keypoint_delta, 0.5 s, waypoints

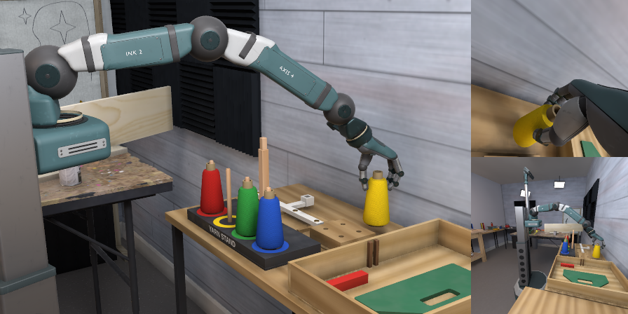R 347 475 1458, -1 100 7, 99 0 12, 43, tips 15 15 124, 24 73 125, 7 74 125. Base. Camera 612, -1 26 97, 100 3 0

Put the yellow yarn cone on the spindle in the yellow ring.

R338383475515500500486501497t501512498i499494499m500493498 B500500500
